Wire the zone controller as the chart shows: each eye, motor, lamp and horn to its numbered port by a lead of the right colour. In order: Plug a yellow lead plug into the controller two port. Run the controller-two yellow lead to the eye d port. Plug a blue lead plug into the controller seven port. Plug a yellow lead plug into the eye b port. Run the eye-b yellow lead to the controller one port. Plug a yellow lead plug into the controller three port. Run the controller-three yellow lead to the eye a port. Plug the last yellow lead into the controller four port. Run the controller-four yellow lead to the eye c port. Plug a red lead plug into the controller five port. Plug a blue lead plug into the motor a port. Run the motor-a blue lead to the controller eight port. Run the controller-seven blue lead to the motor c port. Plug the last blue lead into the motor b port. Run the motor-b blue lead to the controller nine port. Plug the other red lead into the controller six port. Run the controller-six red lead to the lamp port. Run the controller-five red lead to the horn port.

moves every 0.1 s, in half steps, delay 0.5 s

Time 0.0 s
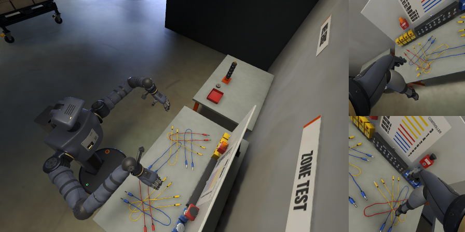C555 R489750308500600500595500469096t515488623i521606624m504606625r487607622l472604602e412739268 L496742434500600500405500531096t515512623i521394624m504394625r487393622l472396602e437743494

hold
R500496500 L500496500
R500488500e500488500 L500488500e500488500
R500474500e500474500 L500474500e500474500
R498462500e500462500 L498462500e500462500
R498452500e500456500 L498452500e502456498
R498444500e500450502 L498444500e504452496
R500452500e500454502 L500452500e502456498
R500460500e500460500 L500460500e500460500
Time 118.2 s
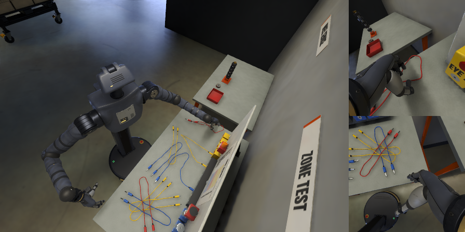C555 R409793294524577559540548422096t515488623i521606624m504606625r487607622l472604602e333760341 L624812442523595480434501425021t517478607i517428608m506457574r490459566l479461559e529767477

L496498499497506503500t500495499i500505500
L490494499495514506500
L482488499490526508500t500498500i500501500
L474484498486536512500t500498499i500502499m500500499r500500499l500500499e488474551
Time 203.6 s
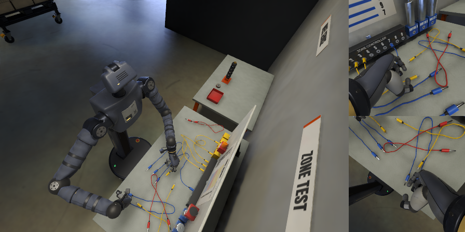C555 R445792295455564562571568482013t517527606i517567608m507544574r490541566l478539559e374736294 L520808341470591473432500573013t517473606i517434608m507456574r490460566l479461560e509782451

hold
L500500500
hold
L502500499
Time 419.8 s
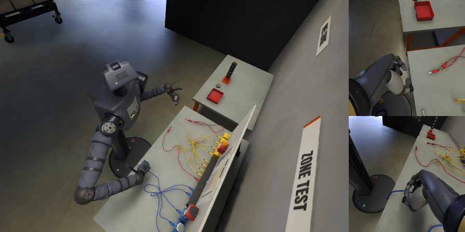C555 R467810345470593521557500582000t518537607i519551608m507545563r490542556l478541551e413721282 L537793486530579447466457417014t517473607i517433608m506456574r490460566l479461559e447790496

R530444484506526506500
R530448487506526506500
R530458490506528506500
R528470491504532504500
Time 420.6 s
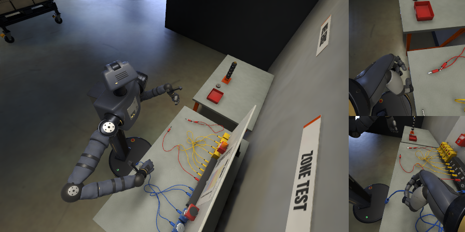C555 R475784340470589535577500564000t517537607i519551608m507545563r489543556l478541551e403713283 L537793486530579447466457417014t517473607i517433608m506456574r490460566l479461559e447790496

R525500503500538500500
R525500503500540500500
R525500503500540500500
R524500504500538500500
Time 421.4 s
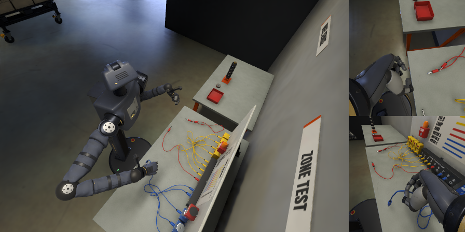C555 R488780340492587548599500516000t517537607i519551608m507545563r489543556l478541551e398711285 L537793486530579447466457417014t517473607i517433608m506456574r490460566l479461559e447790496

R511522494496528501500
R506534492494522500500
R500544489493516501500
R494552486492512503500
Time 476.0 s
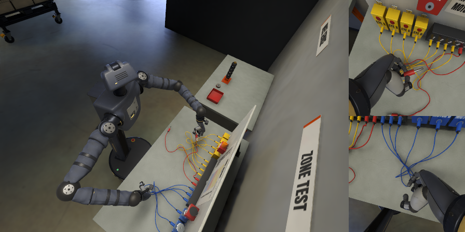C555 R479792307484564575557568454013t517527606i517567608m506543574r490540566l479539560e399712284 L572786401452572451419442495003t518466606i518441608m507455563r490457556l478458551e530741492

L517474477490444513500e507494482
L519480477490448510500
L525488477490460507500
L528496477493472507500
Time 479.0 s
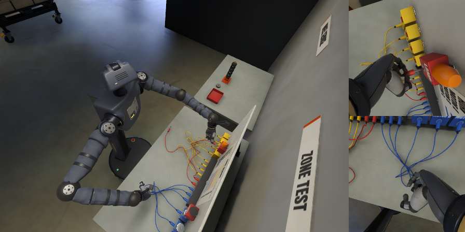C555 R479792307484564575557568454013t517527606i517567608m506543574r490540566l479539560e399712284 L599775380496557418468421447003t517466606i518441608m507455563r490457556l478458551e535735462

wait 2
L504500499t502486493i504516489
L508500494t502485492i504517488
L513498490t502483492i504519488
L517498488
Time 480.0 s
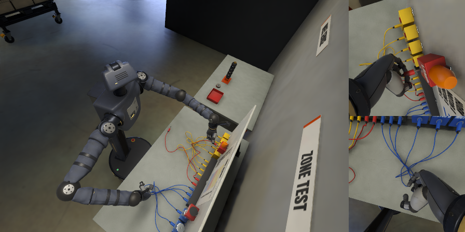C555 R479792307484564575557568454013t517527606i517567608m506543574r490540566l479539560e399712284 L601775379496557418468421447003t517466606i518442607m507455563r490457556l478458551e535734460

L524496481
L518496484
L511496489
Lt504483491i504518490
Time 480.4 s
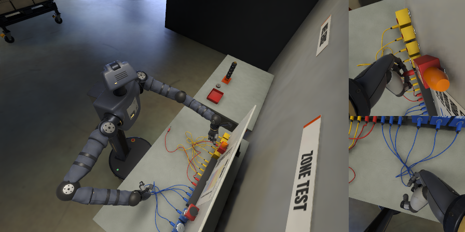C555 R479792307484564575557568454013t517527606i517567608m506543574r490540566l479539560e399712284 L603774377496557418469421447002t516466606i518442607m507455563r490457556l478458551e535731454

hold
hold
L503498497
L496500504
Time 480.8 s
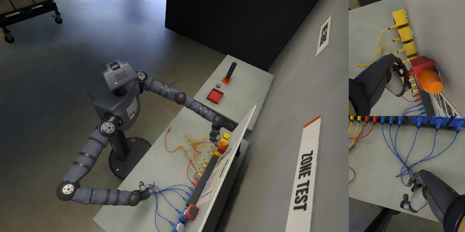C555 R479792307484564575557568454013t517527606i517567608m506543574r490540566l479539560e399712284 L606774375496557418469421447002t516466605i518442607m507455563r490457556l478458551e534728448

L496500504
L496500501
L496498501
hold
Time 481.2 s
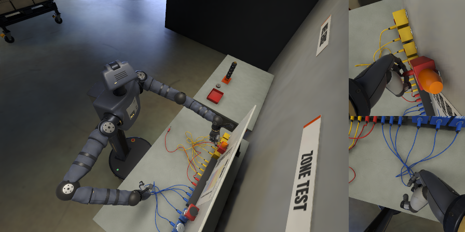C555 R479792307484564575557568454013t517527606i517567608m506543574r490540566l479539560e399712284 L606774375496557418469421447002t515465605i518441608m507455563r490457556l478458551e534728448

L497498503
hold
L499500501
hold
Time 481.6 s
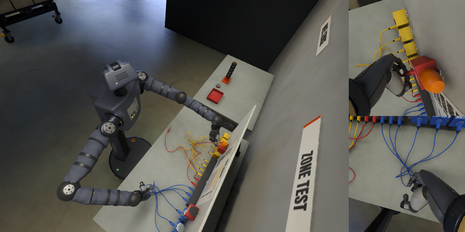C555 R479792307484564575557568454013t517527606i517567608m506543574r490540566l479539560e399712284 L605774376496557418468421447003t517466606i518442608m507455563r490457556l478458551e535730452

hold
R502500513499500499500 Lt501486493i503514492
R506502528497498497500 Lt500495498i501505498
R512504548494496494500 Lt500501500i500499500
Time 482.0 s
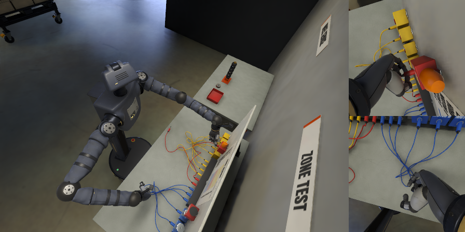C555 R479792306484564575557568454013t517527606i517567608m506543574r490540566l479539560e399712284 L605774376496557418468421447003t517466606i518442608m507455563r490457556l478458551e535731452

R518506568491494492500 Lt500502500i500498500
R524508587490494487500 Lt500504501i500498499
R527508599490494487500 L501498501t500504500i500497499
R526508603490494487500 L502494507t500507501i499492499m500501505r500502504l500501504
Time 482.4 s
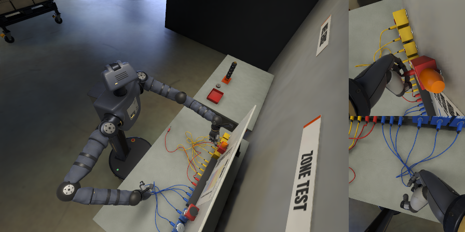C555 R480793308484565575558567454013t517527606i517567608m506543574r490540566l479539560e399712284 L605774376496557418468421447003t517466606i518442608m507455563r490457556l478458551e535730452

R527508604488492486500 L502488516t500503500i499494500m500501506r500501504l500501503
R527506604488492486500 L499482530m500500506r500502507l501502506
R527504604488494486500 L496476541500502500500t500499499m500500506l500500503e511498549
R529502603488494486500 L488478555500508500500m500501505r500500504l500500503e508502569
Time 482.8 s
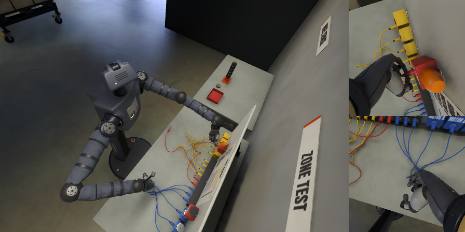C555 R484794323486570570564560452013t517527606i517567608m506543574r490540566l479539560e402714283 L605774376496557418468421447008t517469607i518439608m507455563r490457556l478458551e535730452

R529500603488492486500e595560514 L478486565501516499500m500501504r500500502l500500502
R527500604488492486500 L467500574501524499500r500500502
R529498603490492485500 L455510579501532499500
R529500603490492485500 L448516583500536497500r500500501l501500501
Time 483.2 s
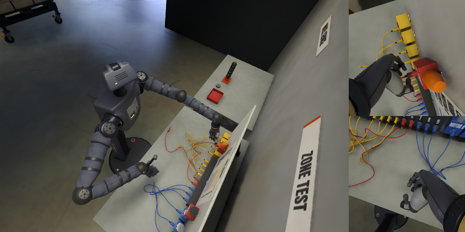C555 R490796345489577563572550452013t517527606i517567608m506543574r490540566l479539560e412722282 L605771380496557418468422447014t517473607i517433608m507456569r490459562l478460555e535731456

R527500604490492485500e607570562 L443518582500538497500r500500501
R526502603490494487500 L442520583500540497500
R527506601490494487500 L442520583500542497500l500501501
R526514597491492486500 L443520584500540497500
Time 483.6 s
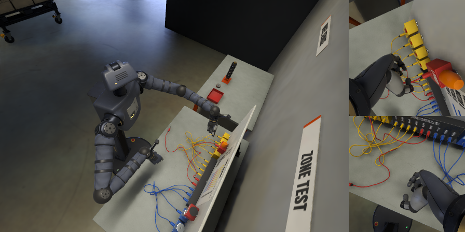C555 R496797367494583556579538452013t517527606i517567608m506543574r490540566l479539560e431735285 L599770394486558420460422451014t517473606i517433608m507457574r490459565l478460558e536733472

R526520594491492486500e569546587 L443520582500540497500
R524530590491492486500e561538587 L443520582500540497500
R521536587491492486500e548536586 L443520582500540497500
R520540586493494487500e535536584 L443520582500540497500
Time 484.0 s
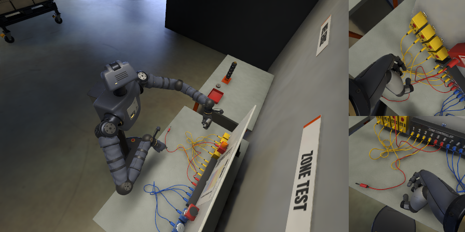C555 R503797388500587549585526454013t517527606i517567608m506543574r490540566l479539560e453750297 L586774412466559427446424464013t517473606i517433608m507457574r490459566l479460559e532738492

R521540585494494486500e530530584 L443520582500538497500
R521540579494494486500e524526579 L443520582499538496500
R518540570494494489500e518522570 L443520582499540496500
R515536554496496493500 L443520579497540497500
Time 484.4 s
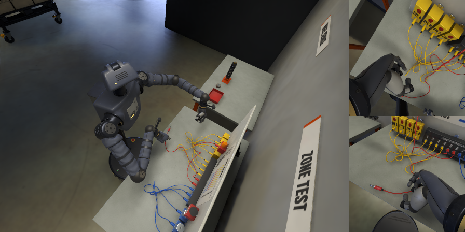C555 R509802408506590543590514458013t517527606i517567608m506543574r490540566l479539560e469761316 L574778431448560439436426481013t517473606i517433608m507457574r490460566l478461560e524740508

R509530537497496494500 L445520577499538499500
R505520518 L446518576499536499500
R502512507 L447518574497536497500
L447518574497536497500
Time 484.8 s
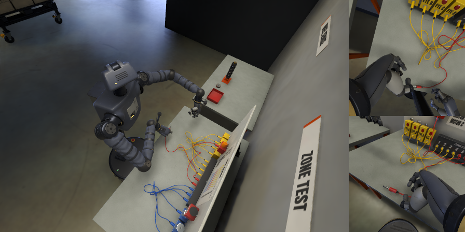C555 R513811426512591539592504462013t517527606i517567608m506543574r490540566l479539560e476767334 L561783449435562455431428500013t517473606i517433608m507457574r490460566l478461560e515739522

L447518572497536497500
R499500499 L453516566499532499500
L460514556499526499500
L472510540499520499500
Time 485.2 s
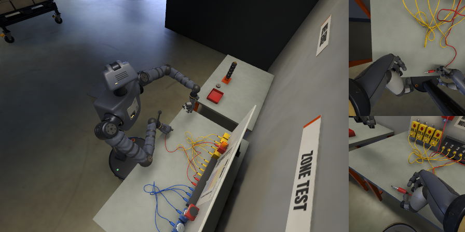C555 R516817433514591538593500464013t517527606i517567608m506543574r490540566l479539560e477770343 L549787466427563474432429521013t517473606i517433608m507457574r490460566l478461560e506735533

L482506524500512500500
L492502511500506500500
hold
hold
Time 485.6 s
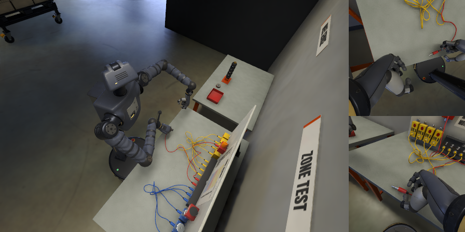C555 R515817433515591538593500464013t517527606i517567608m506543574r490540566l479539560e477771343 L538791482423564491438431538013t517473606i517433608m507457574r490460566l478461560e497729541

hold
R506508500500502500500
R510518501500504500500
R514530503500508500500
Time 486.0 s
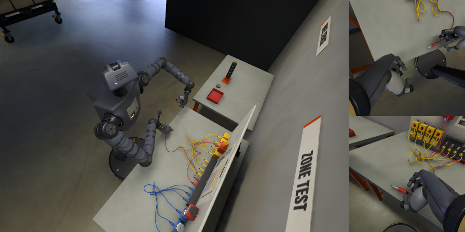C555 R515817433514591538593500464013t517527606i517567608m506543574r490540566l479539560e477771343 L535792487423564497441432543013t517473606i517433608m507457574r490460566l478461560e494726543

R516536504501508499500e496508516
R513534501501506499500
R506530500
R500524500
R500516500
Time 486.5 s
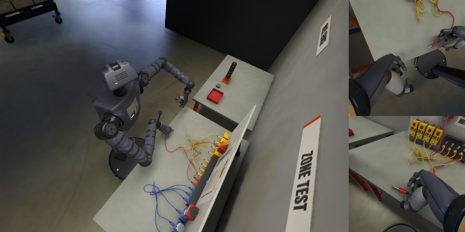C555 R517819433515591538593500463013t517527606i517567608m506543574r490540566l479539560e476771344 L535792487423564497441432543013t517473606i517433608m507457574r490460566l478461560e494726543

R500508500
R500502500
hold
hold
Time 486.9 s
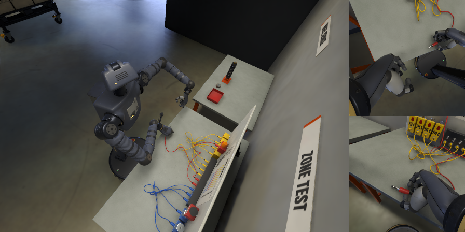C555 R519826433517591537591500459013t517527606i517567608m506543574r490540566l479539560e475773346 L535792487423564497441432543013t517473606i517433608m507457574r490460566l478461560e494726543

Rt501505500i501495500
hold
Ri500495500
Rt500502500i500495500
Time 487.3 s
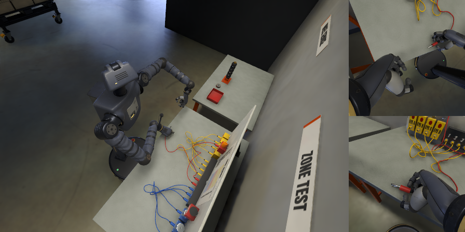C555 R519828433517591537591500459013t517527606i517567608m506543574r490540566l479539560e474774347 L535792487423564497441432543013t518473606i517433608m507457574r490460566l478461560e494726543

Ri501495500
Rt500502500i501495500
Rt500500499i500498499
Rt501505497i501495496m500500498r500500497l500501498
Rt501509495i502491494m500500497l501500497
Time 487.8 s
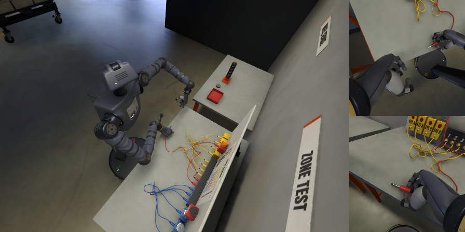C555 R519828433517591537591500459007t518531606i518563608m506543574r490540566l479539560e474774347 L535792487423564497441432543013t518473606i517433608m507457574r490460566l478461560e494726543

Rt501510495m500500497r500500497l501500497
Rt501511495i502489495m500500497r500500497l501501497
Rm500500497r500500497l501500497
Rm500500497r500500497l500500498
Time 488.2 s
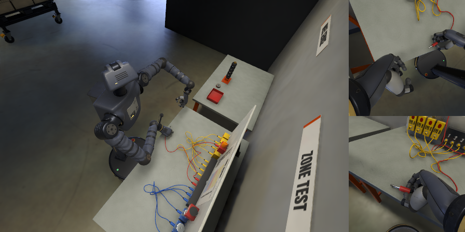C555 R519828433517591537591500459004t518531607i518559608m506543574r490540566l479539560e474774346 L535792487423564497441432543013t517473606i517433608m507457574r490460566l478461560e494726543

Rm500500497r500500497l500500498
hold
R500496500m500500497r500501497l500501498
R500490500
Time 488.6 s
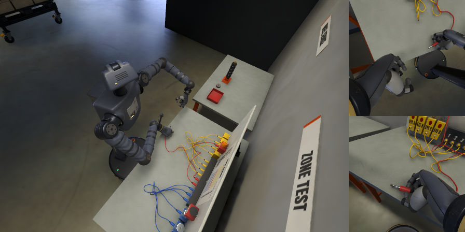C555 R519828433517591537591500459002t518533605i520559607m506543571r490540563l479539556e474774346 L535792487423564497441432543013t517473606i517433608m507457574r490460566l478461560e494726543

R500478494500502500500
R500464486501504501500m500501498r499501499l500501499e510488487
R502454472501510504500e510484476
R501448453503516506500e502486466
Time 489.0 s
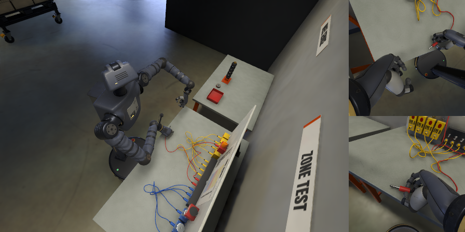C555 R519828433517591537591500459002t518534606i521558608m506543567r491540559l479540554e474774347 L535792487423564497441432543013t517473606i517433608m507457574r490460566l478461560e494726543

R500446434504522507500m500501499r500502499l500501499e492488453
R502446418506528508500e486488442 L499500499
R503448411507530510500e483486439
R501448409510530510500e479486438
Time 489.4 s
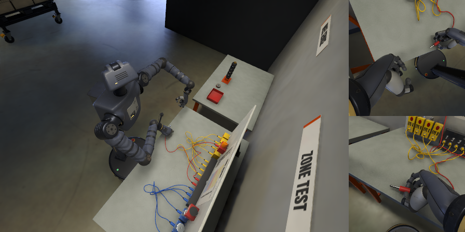C555 R519824432517591538590500457002t518534606i521558608m506544564r490541557l479541552e475773345 L535792487423564497441432543013t517473606i517433608m507457574r490460566l478461560e494726543

R501448407510532510500e475484440
R501450407509532508500e474482441
R501452407510532507500e472480442
R503456405510534507500e468480444
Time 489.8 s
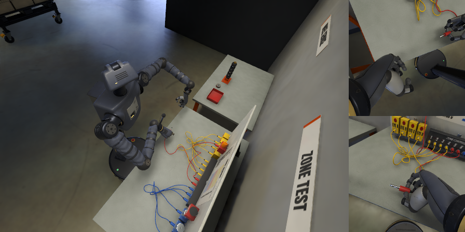C555 R520812419519591538583506444003t518534606i521558608m506545563r490543556l478542551e474770336 L535792487423564497441432543013t517473606i517433608m507457574r490460566l478461560e494726543

R503460402510534507500t502511495e462478444
R501464401511534505500e458476443
R503466400511534505500
R503466400513534504500
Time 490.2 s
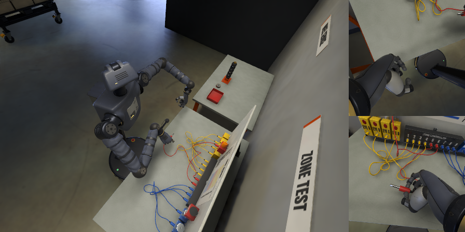C555 R520801399522589540567516428003t518534606i521558608m506545563r490543556l478542551e469766322 L535792487423564497441432543013t517473606i517433608m507457574r490460566l478461560e494726543

R501468401513534504500
R501468401513534504500e453466451
R503468400514534503500e453462454
R504466401513534501500e450462457
